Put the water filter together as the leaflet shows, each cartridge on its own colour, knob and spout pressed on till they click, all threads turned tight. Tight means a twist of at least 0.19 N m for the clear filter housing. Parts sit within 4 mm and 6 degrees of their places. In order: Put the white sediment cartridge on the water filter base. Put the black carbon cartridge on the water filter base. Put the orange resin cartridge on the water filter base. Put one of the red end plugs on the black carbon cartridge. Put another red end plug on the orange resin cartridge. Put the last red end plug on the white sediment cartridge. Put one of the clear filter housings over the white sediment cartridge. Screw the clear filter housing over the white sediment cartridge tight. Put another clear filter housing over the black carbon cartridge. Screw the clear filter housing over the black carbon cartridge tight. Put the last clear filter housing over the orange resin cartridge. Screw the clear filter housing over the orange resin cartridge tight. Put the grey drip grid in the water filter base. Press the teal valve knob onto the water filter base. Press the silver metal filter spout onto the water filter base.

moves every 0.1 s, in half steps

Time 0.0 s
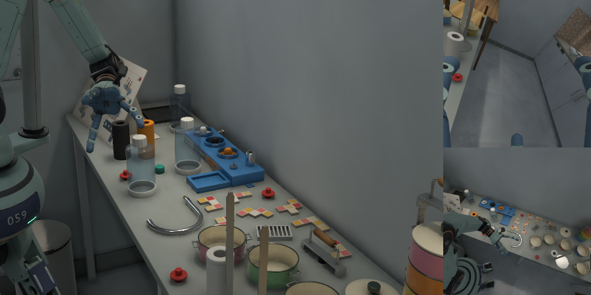C523 R431614562514529405401496485142t500418647i571541647m429541647e381523596

Rt500501500i499500500m501500500
R506502492507502496500t500512500i490494500m510494500
R513504481516504491500
R521506472525508486500t500510499i491495499m509495499
R524508469529510485500t500507499i491495499m509495499
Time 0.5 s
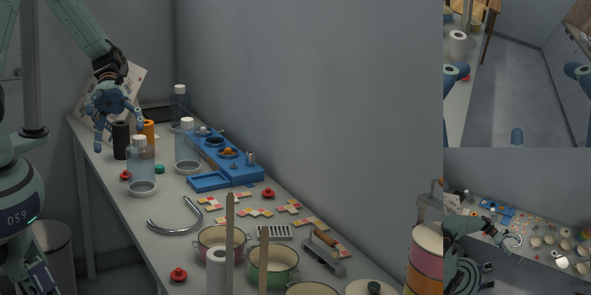C523 R434615558512541409401506489121t500431647i559534647m441534647e378522593

R524508469531510484500t500506500i490495500m510495500
R524508469533510483500t500505500i490494500m510494500
R524506469533510483500t500506500i489494500m511494500
R524506469532510482500t500507500i496497500m504497500
R524508469530510482500t500508500i496497500m504497500
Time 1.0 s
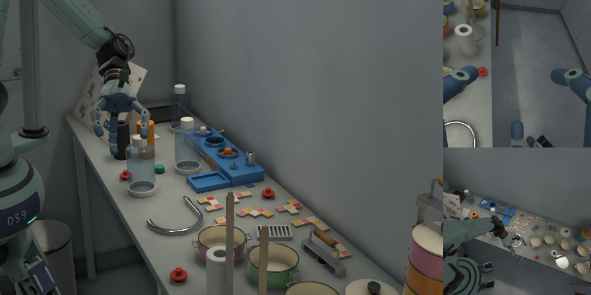C523 R441618550512564424403522504094t500442646i546527647m454527647e371519587

R523508467530510482500t500509500i497498500m503498500
R523510467531510480500t500501501i493496500m507496500
R523510467529510480500t500515499i475486495m525486495
R523512467529512480500t500499500i498499500m502499500
R525514467529512478500t500501500i507504501m493504501
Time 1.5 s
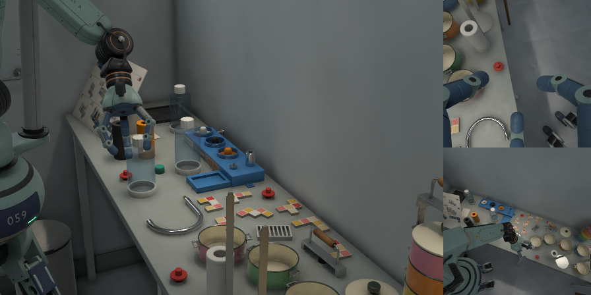C523 R447622543517579442409535521062t500453647i531518645m469518645e367519584

R526516464526514477500
R526516464524514478500
R528518464524516478500
R530518463524520476500
R532520463522522476500
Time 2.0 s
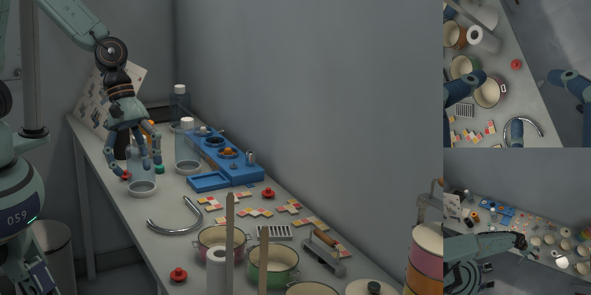C523 R456627533528587460425546547083t500450647i543525647m457525647e371520580

R535520459521522479500
R537520459519524479500
R539520458517526480500
R539518458517526482500
R540518460518528484500
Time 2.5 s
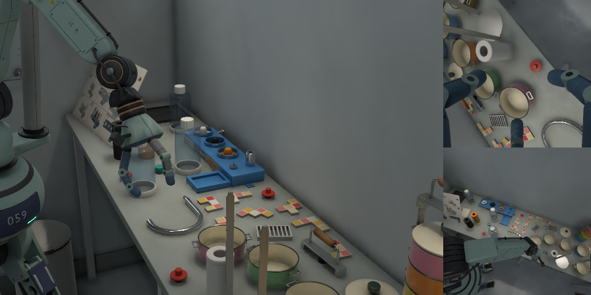C523 R467633522535588468448547571083t500450647i543525647m457525647e381525573

R542520460516530484500
R544520459517530486500
R542520460517532488500
R540522462515532489500
R540522462514532491500
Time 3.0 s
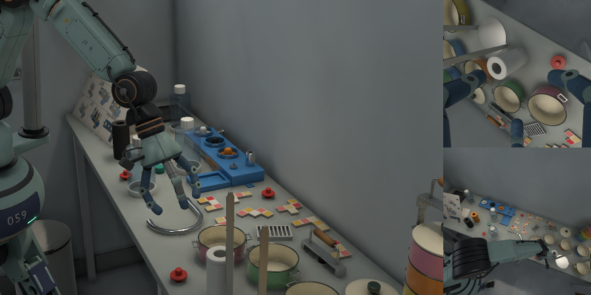C523 R478638512536589471474539588083t500450647i543525647m457525647e392532565

R542522460517532493500
R542522460517532493500
R544522461516532491500
R547520462516532491500
R549520462516532491500
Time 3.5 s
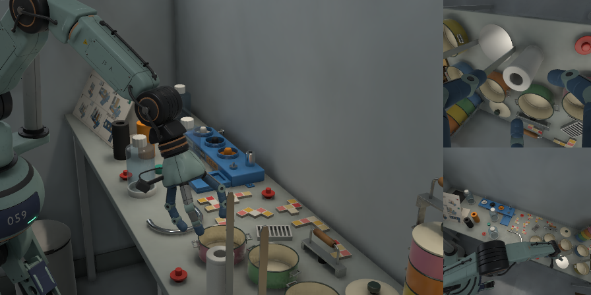C523 R491645500533591475508524597083t500450647i543525647m457525647e404544556

R546524467515528489500
R542528474513522489500
R527522485508512493500
R511510494
R502502499499502498500
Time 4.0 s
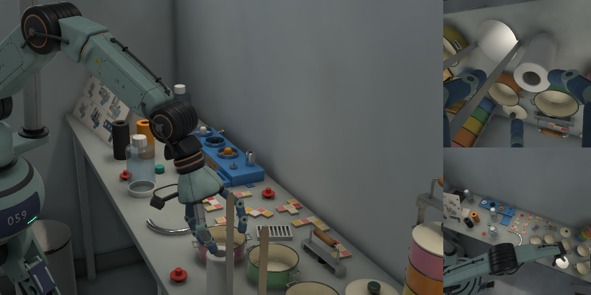C523 R499650496535591478523515596083t500450647i543525647m457525647e410554551

hold
R500500500
Rt500501500i499500500m501500500
R500512506500498500500t500505500i496498500m504498500
R502530518501496502500
R502548520t500505500i496497500m504497500
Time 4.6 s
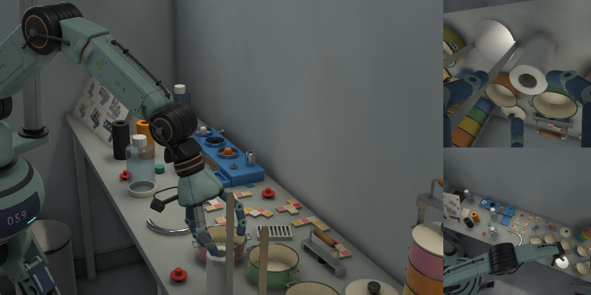C523 R499652497535591478523515596079t500453647i541524647m459524647e411555551

R503560510t500505500i496497500m504497500
R501560502t500505500i495497500m505497500
R499550498t500506500i495497500m505498500
R500534500t500506500i495497500m505497500
Rt500506500i495497500m505497500
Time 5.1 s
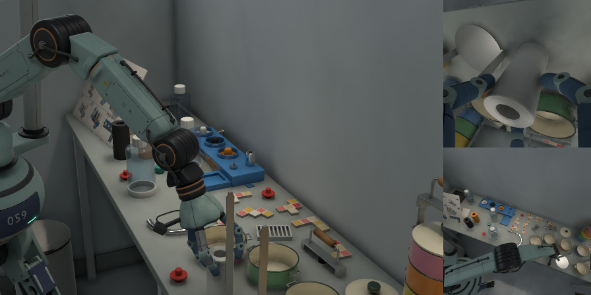C523 R499666499535591478522515596062t500462647i534519647m466520647e415561550

Rt500506500i495497500m505497500
Rt500501500i499500500m505497500
Rt500506498i493496498m507496498
Rt500512496i485491495m514492495
Rt500518494i478487491m521488491
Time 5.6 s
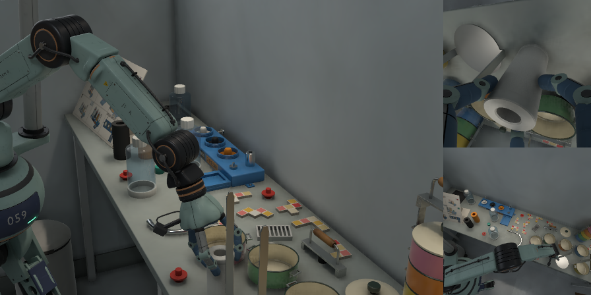C523 R499667499535591478522515596055t500465647i532518647m469518647e415561550

R500486500t500518494i478487491
R500464500m520488492
R499448504
R497442511499498498500
R498436526499496498500
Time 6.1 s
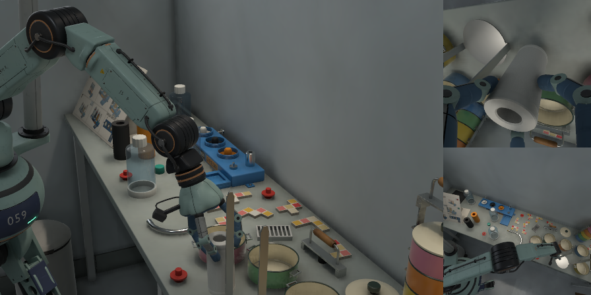C523 R499657500536591478521515597054t500466646i531518647m470518646e412555552

R500434546497494499500
R502438566498492501500
R506446580500492500500
R509450587500492500500
R509454589501490502500
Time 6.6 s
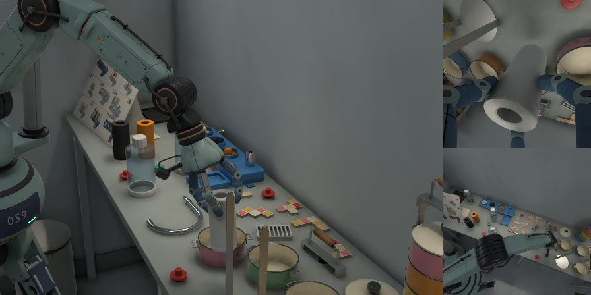C523 R500641518538590479515516598054t500466646i531518647m470518646e406543563

R508460579503492501500
R506468565505494503500
R501480544
hold
R501500502
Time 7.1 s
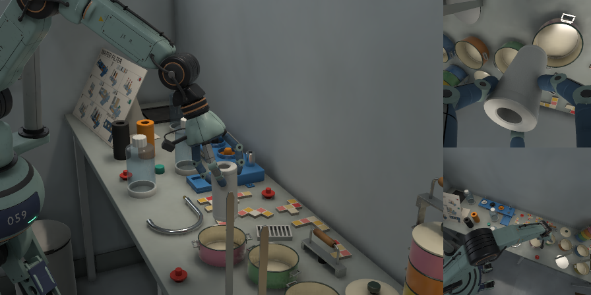C523 R501633533537591483510514598054t500466646i531518647m470518646e403538569

hold
R500500500500498500500m519487492
B500500503
B501501510
B502501519
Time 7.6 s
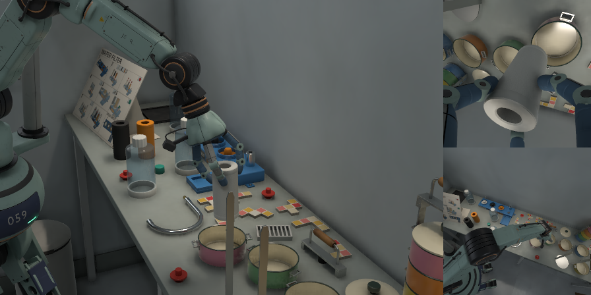C523 R502633535537591484508514599054t500466646i531518647m470518646e403539570

B503501529
B503502539
B504503547
B504503554
B505503561
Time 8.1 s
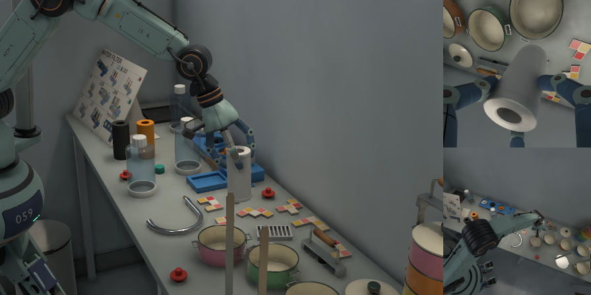C523 R511633559539591490493514599054t500466646i531518647m470518646e408539578

B506504568
B506504573
B506504577
B506504578
B506505579
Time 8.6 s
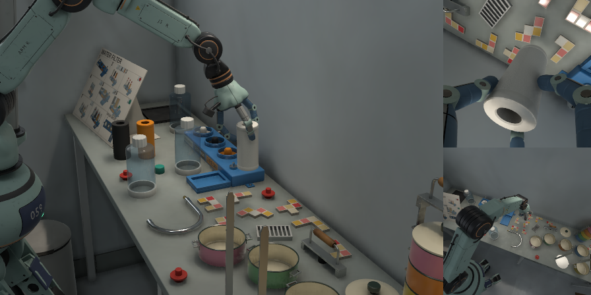C523 R516633604541591501466514593054t500466646i531518647m470518646e413539594

B507505581
B507504580
B506504577
B506504573
B505504567
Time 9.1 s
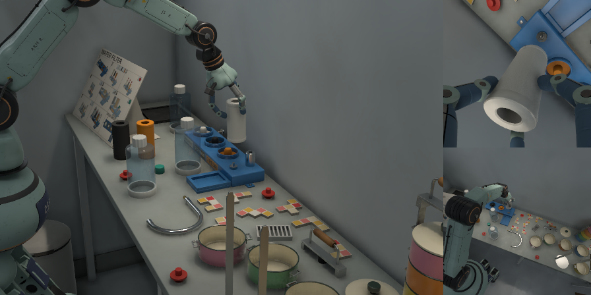C523 R509633653539591513440514579054t500466646i531518647m470518646e412539613

B505503562
B505503556
B504503547
B503502539
B502501530
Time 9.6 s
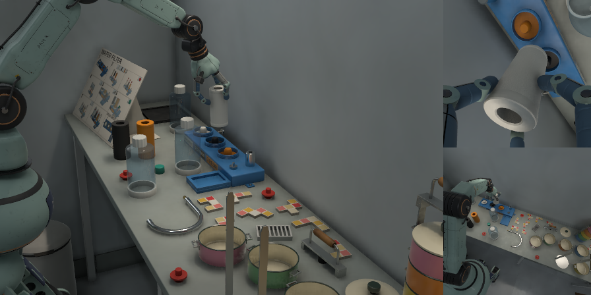C523 R495634683535591520426514565054t500466646i531518647m470518646e409539625

B502501521
B501501511
hold
hold
hold
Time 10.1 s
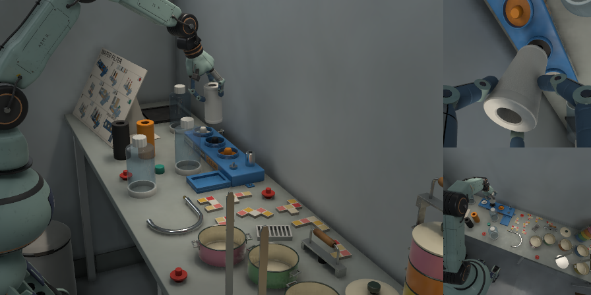C523 R492633689534591522423514562054t500466646i531518647m470518646e408539627

hold
hold
R495506523501498497500
R488514548501494497500
R481524571501492497500
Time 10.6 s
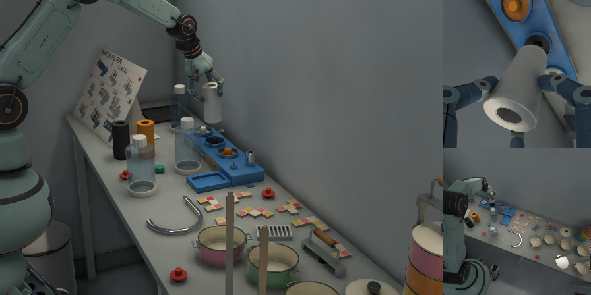C523 R491635694535591523422515561054t500466646i531518647m470518646e408540630

R477526581501494497500
R474530584500494500500
R474532577500492500500i479486491m519487492
R479538561500494500500
R487538538499496503500
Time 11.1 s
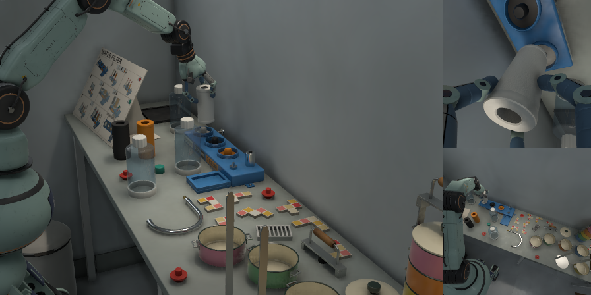C523 R485643713534591525418515556054t500466646i531518646m470517646e409549641

R493522519
hold
R500500500
hold
hold
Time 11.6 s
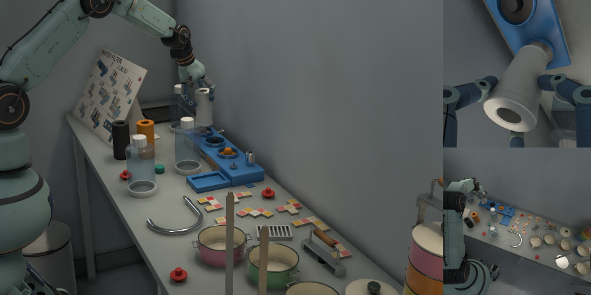C523 R483647717533591524418515555054t500466646i531517646m470517646e410551643

hold
R502512499497500503500
R504524499496500508500
R503534501495500506500
R500536500
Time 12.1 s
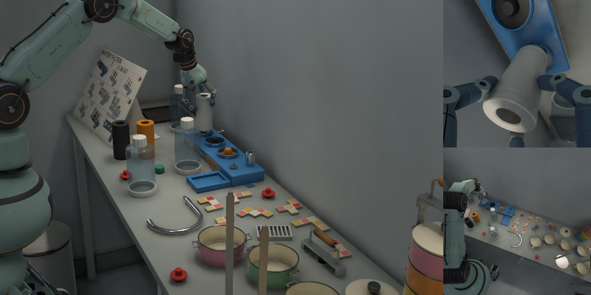C523 R484651717530593522417514554054t500465646i530517646m470516646e412554645

R498534501
R500542500i480489492m521490492
hold
hold
R500532506
hold
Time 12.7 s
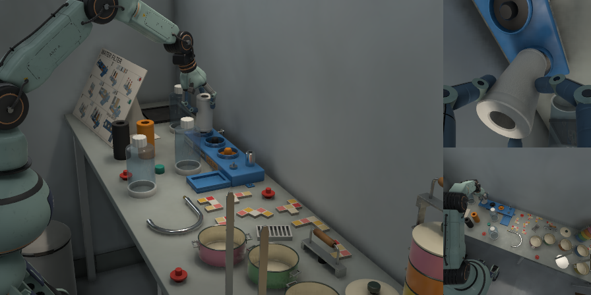C523 R484653716530593522417514554053t500463647i528515643m469514645e413555645

R502528506
R502514506i483491496
R502498506
R502484506
R501472504t500518494i480489494m520489493
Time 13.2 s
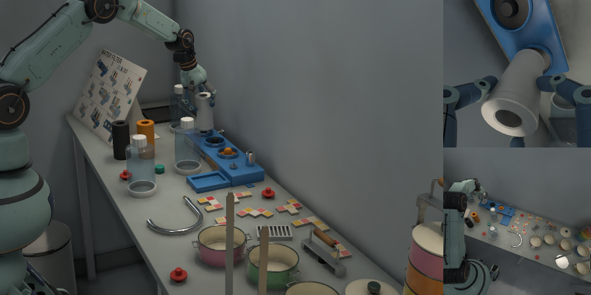C523 R484651717529593521417514554052t500466646i530517645m471518645e412555645

R500476500502500499500
Ri478488492m519486493
hold
hold
R500506500495500506500
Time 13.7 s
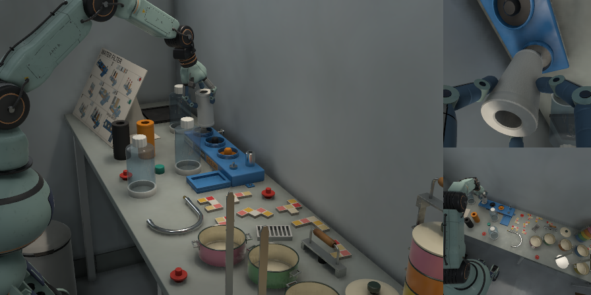C523 R484649717529593522417513554052t500466646i528517646m469516646e412554644

R499514498490500509500
R500526500490500509500
R498534501
R500534500
R497540499498500501500t500517495i482488492m522489492
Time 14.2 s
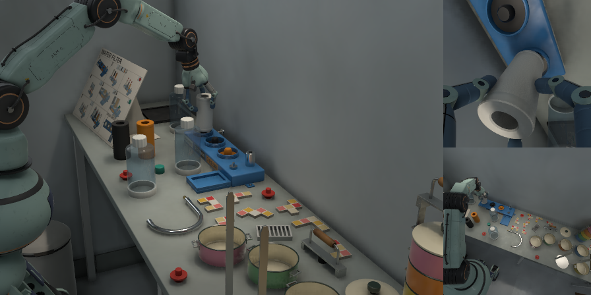C523 R484653716525595517416512554052t500464646i526516644m468514646e414558647

R498538501t500519494i484490494m522491492
hold
R499530504
hold
R499528504
R499514504
R499498504
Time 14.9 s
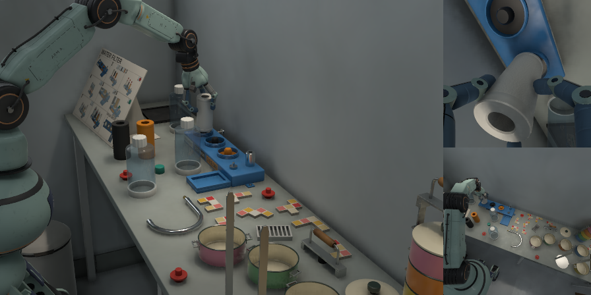C523 R483654716524596517416512553052t500463646i526515643m468513645e414559647

R499484504
R501474504i483490494
R500476500t500517495i481488492m520488492
hold
Ri480489492m519487492
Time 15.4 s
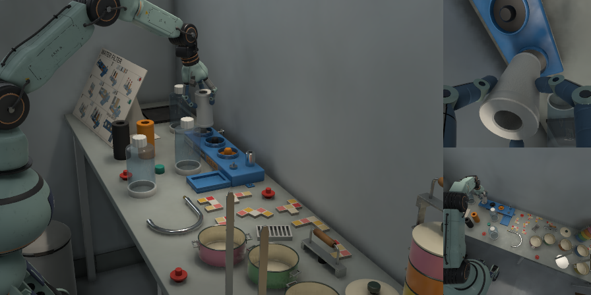C523 R483650716524596516416512553052t500465646i528516645m470516646e413557646

R501500502
R501500502499500503500
R499506511493500504500
R497516518490500507500
R497528516492500507500
